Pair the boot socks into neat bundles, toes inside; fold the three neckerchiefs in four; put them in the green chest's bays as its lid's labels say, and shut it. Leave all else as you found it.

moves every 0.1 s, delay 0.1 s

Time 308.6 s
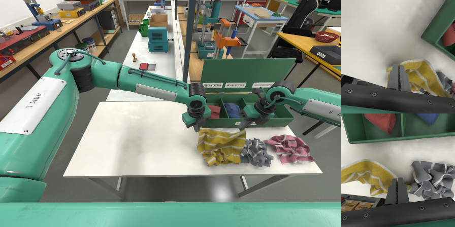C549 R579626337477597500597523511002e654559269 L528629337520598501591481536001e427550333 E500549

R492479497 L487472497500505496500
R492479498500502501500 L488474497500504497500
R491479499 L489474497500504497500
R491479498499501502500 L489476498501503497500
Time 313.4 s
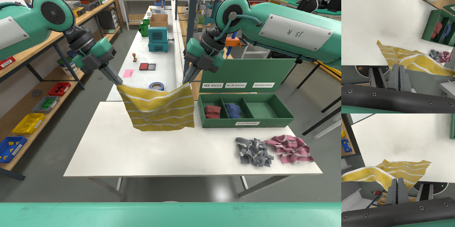C549 R511571346458591500591542500002e620536312 L454571346543590499590458509001e357542293 E500549

hold
hold
hold
hold
hold
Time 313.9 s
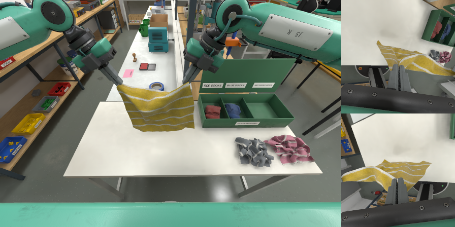C549 R511571346458591500591542500002e620536312 L454571346543590499590458509001e357542293 E500549

hold
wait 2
R500500502503497499500 L500499503503500501500
R499500507507494498500e494496503 L498499507505500501500
R498500513508493497500 L496500513505500501500
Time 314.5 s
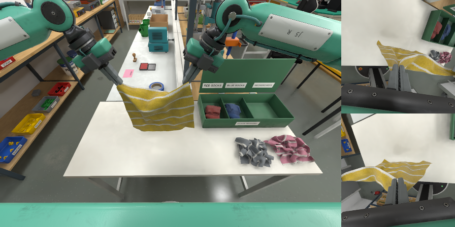C549 R511571347458591501591541504002e619536312 L454571347542591502590458507001e357542293 E500549

R497500518508493497500 L495500519505500501500
R495502524507493498500 L494501525505500502500
R494502530508493498500 L493501530506501502500e506500508
R493502533508493498500 L492502533506501502500e507500509
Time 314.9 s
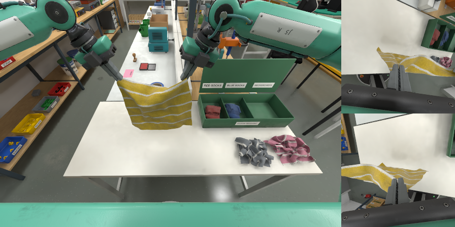C549 R510572355461592507591537516002e616535315 L451572355540591507591459505001e358542294 E500549

R492502535508493498500 L490501535505500501500e508501510
R492503536508493497500 L490502537505500501500e510501512
R492503537508493497500 L490502537506501501500e511501513
R493503537508493498500 L490502537506500502500e511503513
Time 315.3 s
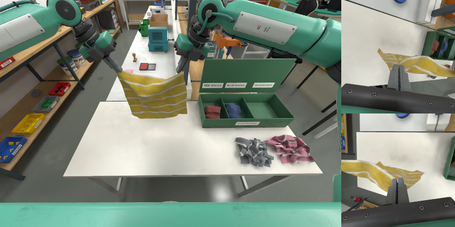C549 R506574372464592514590530532002e605536321 L447574372538591514592461501001e362542299 E500549

R493503536508494498500 L491503536506500502500e512501513
R493503534508494498500 L492504535506500502500
R494504532508493498500 L493503532505500501500
R495504528508493498500 L493503528505500501500
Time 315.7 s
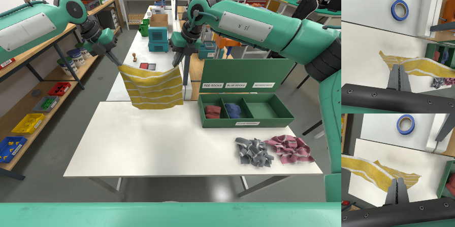C549 R503575386466592520587524542002e599537324 L443575386536591521593464498001e366542303 E500549

R496505524508493498500 L494504524506501501500
R497505517508493498500 L496505518506501502500
R499505512508494498500 L498505512505500502500
R500507507507493497500 L500506507504500502500
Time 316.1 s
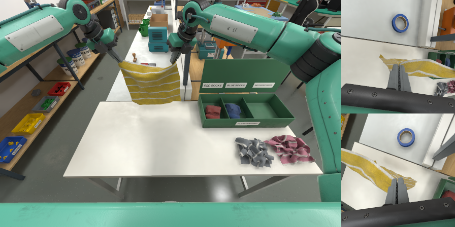C549 R501578397466590526583515554002e593539326 L440578397535590527594466494001e369544306 E500549

R501510504506493497500 L500509504503500501500
R501513503506493497500 L500513503503499501500e501505502
R502516503506493496500 L500517502503499501500e500505501
R502518502505493496500 L501518502503500501500e500507501
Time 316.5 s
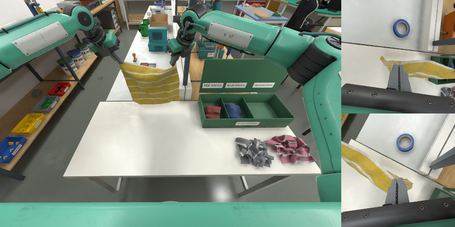C549 R500584401467589532576505565002e593542327 L439584401532589532595468493001e368547306 E500549

R502519501505493496500 L500519501502500501500e501508502
R501519501505493496500 L500518501502500501500
R501517499505493496500 L501517500503500501500
R501515497505493497500 L501515497502500501500
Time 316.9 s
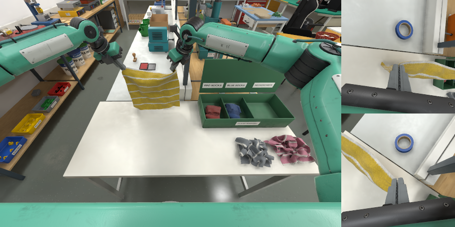C549 R501592402470589535569495572002e593546327 L439592402531588535595470492001e367550306 E500549

R502514494503495497500 L500513494501499501500
R502513491503496497500 L501513491501499501500
R501512488503495497500 L501513487502500501500
R501512484503495497500e504501499 L501512484501500501500
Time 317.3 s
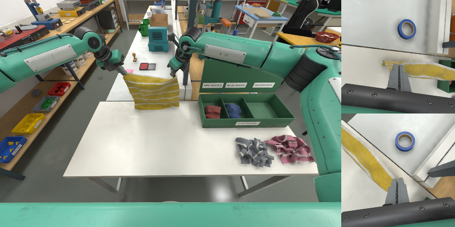C549 R501599399471588537562488577002e595548327 L439599399529588538596471493001e365552303 E500549

R501512481503496497500 L500511482501500501500
R501511479503496497500 L501511479501500502500
R501512478502495496500 L501512478501499502500
R501511478502495496500 L501512478
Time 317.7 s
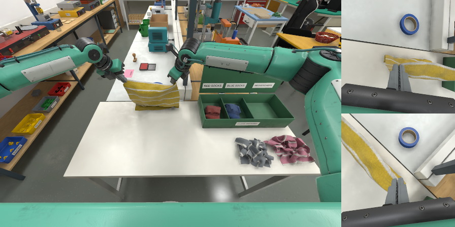C549 R501604392472588539557483580002e598548326 L439604392528588539596473492001e362554300 E500549

R501512478503495497500 L501512478501500501500
R501513478503495497500 L501512478
R501513479502496497500 L501513478501500501500e494501492
R501513480502497497500e503503499 L501514479
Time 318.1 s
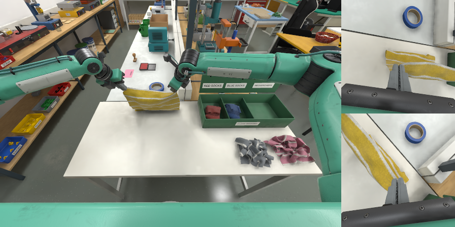C549 R501610382474588541549476584002e601550325 L439610382526588541596475493001e357556295 E500549

R501514479501497497500e501503500 L501514480501500501500
R501514479501497498500e501503500 L501514480500499501500
R501517479500497498500 L501515479
R501515479501498498500 L501515478500500501500
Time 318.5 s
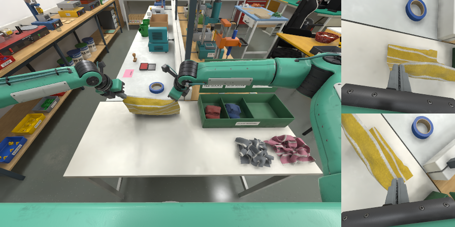C549 R501616375475588541545473585002e602550325 L439616375525588542597476493001e355556292 E500549

R501515478501498498500 L501516478500500502500
R501515477501497498500 L500515478
R501516477500497498500 L500515478
R501516478500498498500 L501515478500500501500
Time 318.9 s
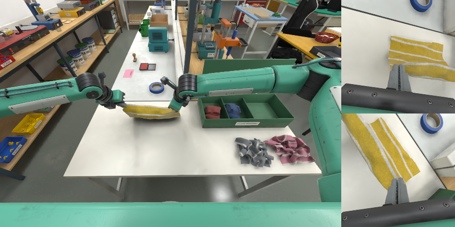C549 R501623366476588541541470586002e603553325 L439623366523588542597477494001e352559288 E500549

R501515478501498497500e496504502 L501515478
R501515478501497497500 L501515478500499501500
R501514479501497498500 L501514478500499501500
R501515479501498498500 L501514479
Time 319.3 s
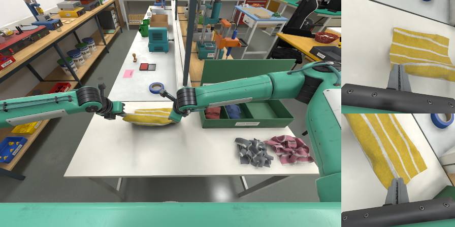C549 R501630357478588541536468588002e602556325 L439630357522588542597478495001e350562285 E500549

R501514479501498498500 L501513480500500502500
R501512480500498498500 L501513480
R501513480500498498500 L501513480
R501513480 L501512481
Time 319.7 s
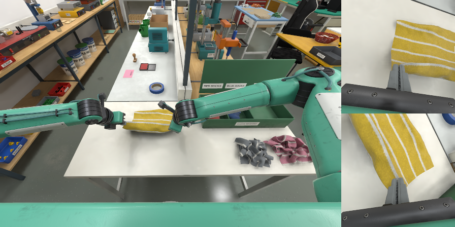C549 R501637347480589541532466588002e601561326 L439637347520589542598480495001e348565281 E500549

R501512481501499499500e494506502 L500512481500499501500
R501512481501499498500e494505503 L500512481
R501511481500498498500 L501511481500500501500
R500511481 L501510482
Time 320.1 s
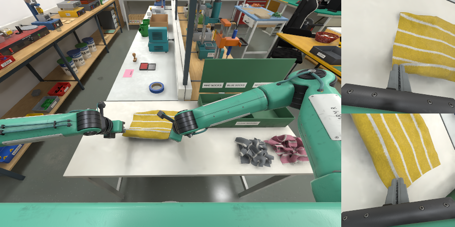C549 R501642339481589542529464589002e599563327 L439641339519589542598481496001e347567278 E500549

R501511482500499499500 L502511482500500501500
R501511483501499498500 L501510482
R501510483501498498500 L501510483
R501508484 L500509484500499501500
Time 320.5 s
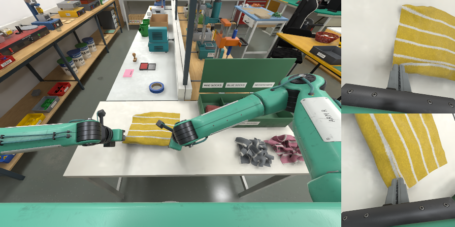C549 R501646333482589542527464589002e597567327 L439646332518589542598482496001e346570277 E500549

R501508484500499499500 L501508484
R501508484 L501507485
R501507485 L501507485
R501506485e495507500 L501506484
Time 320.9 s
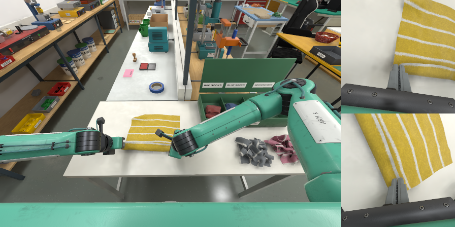C549 R501650325483589542525463589002e595572327 L439650325517589542598483497001e346572274 E500549

R501506484e495507500 L501506484
R501506485e496507500 L501505486
R501505487 L501504487
R501503491 L501503491
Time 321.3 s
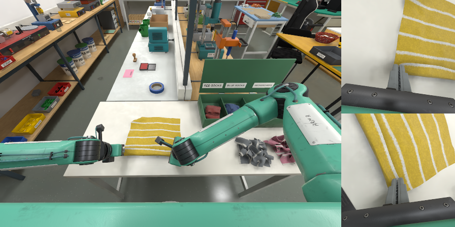C549 R501654320483589542525463589002e593575327 L439653320517589542598483497001e345574273 E500549

R501502494 L501502494
L501501496
hold
R501499499
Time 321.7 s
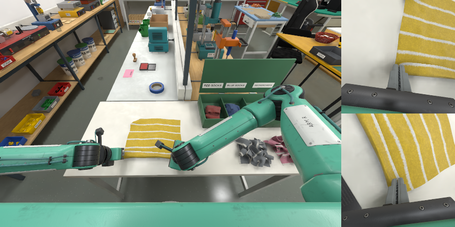C549 R501655317483589542525463589002e593577327 L439655317517589542598483497001e345575272 E500549

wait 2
R501496500498502501500 L501496501499501500500
R501492502496504503500 L501492503497501500500
R501487506495504504500 L501487505496501499500
R501483508495504503500 L501482508496502499500
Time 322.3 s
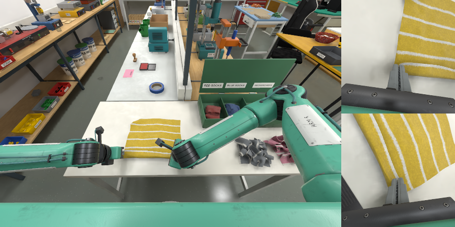C549 R501653318482590539529467590002e596575327 L439653318518590539598482496001e345572272 E500549

R501477512495505503500 L501477511497502499500
R500473513495505504500e512480498 L501474513497501499500
R501471516495505504500e512478497 L501471515496501499500
R501469517495505503500e512476498 L501469517496502499500
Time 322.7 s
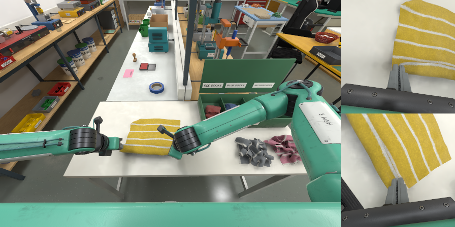C549 R501644323480592534536475590002e599569326 L439644323520592535598480495001e344568272 E500549

R502469518495505503500 L500469518497502499500e503485507
R501468518495504504500 L500469518497502500500e502485508
R501469518495504504500 L501469518496501500500e503485510
R501472518495505503500e509488496 L501471517496501499500e503494508
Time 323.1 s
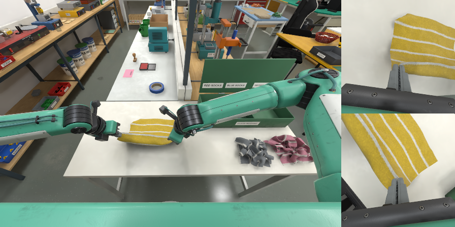C549 R501630332477593527544485588002e605558324 L439630332523593528597478494001e345561276 E500549

R501473518497505503500e507492496 L501473518499502498500e503490507
R501474518498504504500e506490496 L500474518500502498500
R501471520499504504500e507488496 L500471519501502498500
R501471520499504504500 L501471520501503499500
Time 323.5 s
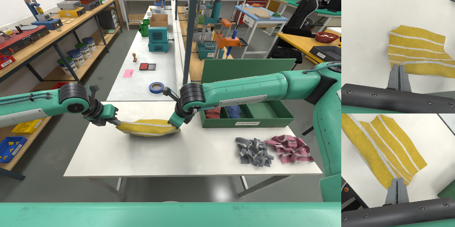C549 R501618341474593524551492586002e608553322 L439618341526593525597475493001e346556277 E500549

R501471521499503504500 L501471521501503499500
R501471523499504504500 L501470523501502498500
R502472523498504504500 L500471523501502498500
R501471523498504504500 L500471523501502498500
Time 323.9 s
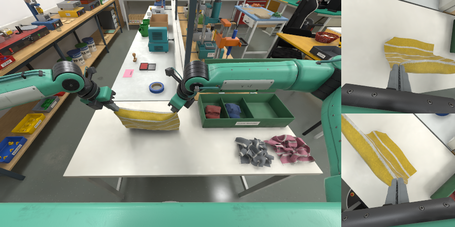C549 R501606349470592524556496583002e609549321 L439606349529592525596473489001e348554280 E500549

R501472523499504504500 L500472523501502498500
R501474523499504504500 L501474523501502498500e508492513
R501476523499504504500 L501476523500503498500e509491514
R501478522499504504500 L500478523500503498500e509491513
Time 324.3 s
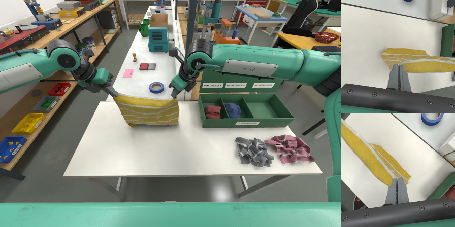C549 R502594361466591524561502579002e609546321 L438594361533591525594469485001e351550286 E500549

R501481521499504504500 L500481521501502498500e509497513
R501482521499503503500 L501482521502502498500e509497513
R501485521499502503500 L501485520
R501487521500502502500 L500487521501501499500
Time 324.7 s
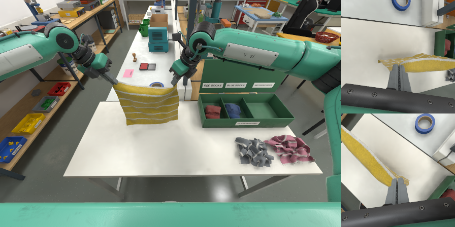C549 R502587370463590524565506576002e608545321 L438587370537590525593467482001e354548289 E500549

R501489522501502501500 L501488522502501499500
R501489523501501501500 L501488523502501499500
R502489523501501502500 L500489523502501499500
R502489523 L500489524502502499500
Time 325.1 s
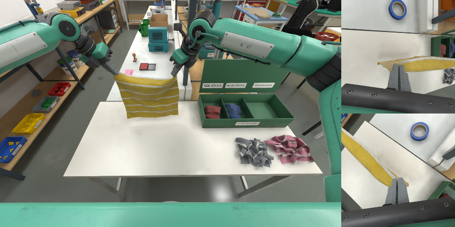C549 R502582381461589525566508575002e604544323 L438581381539589526592466480001e359547296 E500549

R501489523501502502500 L501489523e514495515
R501490522e488498505 L501490521502501500500
R501491520501501502500e488497505 L500491520502501500500
R501492517 L500492518502501499500
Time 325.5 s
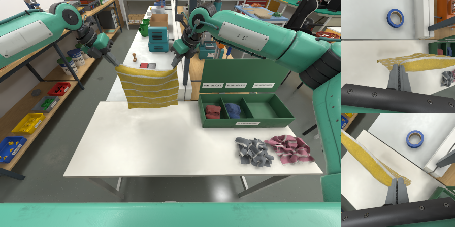C549 R502577392460588526567509573002e600543325 L438577391540588527591466477001e364545301 E500549

R501494515500502501500 L501493515502501499500
R501495512500502501500 L501494512502501500500
R501496508501501502500 L501496508502501500500
R501497504501501502500 L501497504502501499500
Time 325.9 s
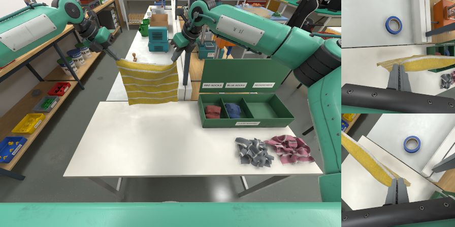C549 R502575398459587527568510572002e597543326 L438575398541587528590465475001e367545304 E500549

R501498501 L501497501
hold
hold
hold
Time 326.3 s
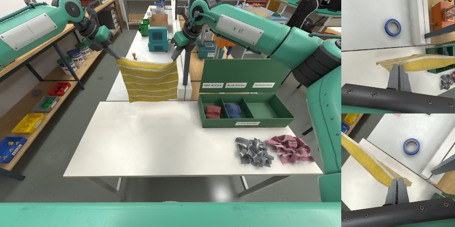C549 R502575399458586528569511572002e597543326 L438575399542586529590465474001e367545304 E500549

hold
hold
hold
hold
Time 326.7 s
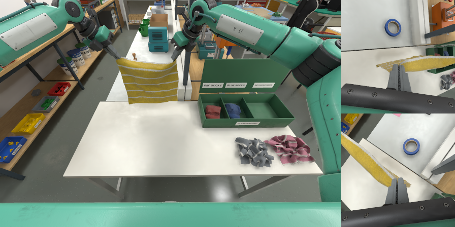C549 R502575399458586528569511572002e597543326 L438575399542586529590465474001e367545304 E500549

hold
hold
hold
hold
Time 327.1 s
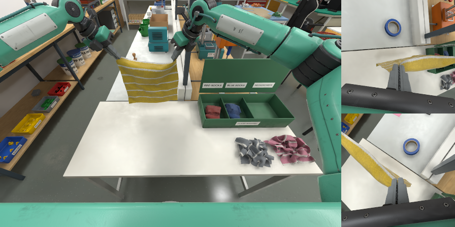C549 R502575399458586528569511572002e597543326 L438575399542586529590465474001e367545304 E500549

hold
hold
hold
hold
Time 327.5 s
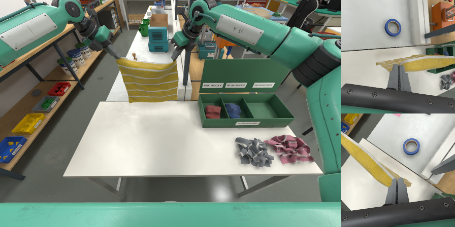C549 R502575399458586528569511572002e597543326 L438575399542586529590465474001e367545304 E500549

hold
hold
hold
hold
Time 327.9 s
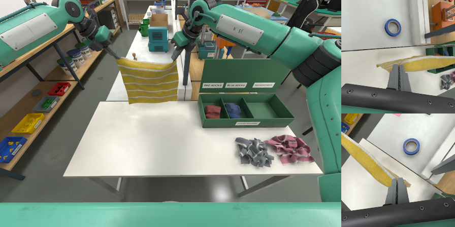C549 R502575399458586528569511572002e597543326 L438575399542586529590465474001e367545304 E500549

R501503498 L501503498499500500500
R502507497 L501507497
R502512496500501499500 L501512496499499501500
R502515496 L500515495499498501500
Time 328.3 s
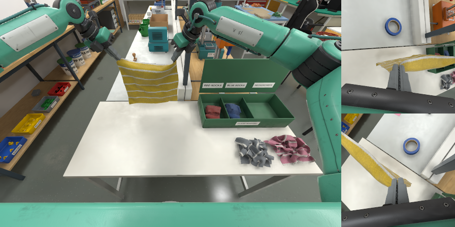C549 R502577399458586528569511572002e598544326 L438577399542586528590465475001e367546304 E500549

R501516494 L500516493
R501515493 L501515492499499500500
R501512491500500499500 L501512490e497501497
R501510488 L500510489500499501500e496501496
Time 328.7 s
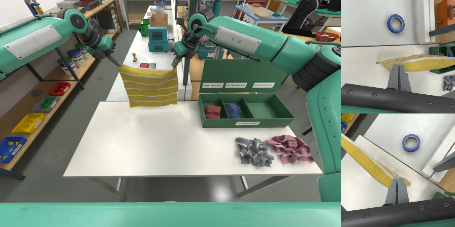C549 R502584397459587528570510571002e599547325 L438583397541587528591465477001e365548303 E500549

R501507485500501499500 L501507486500499501500e495502495
R502507483 L501507482
R502506480500500499500 L501506479
R501507478 L501506478500500501500
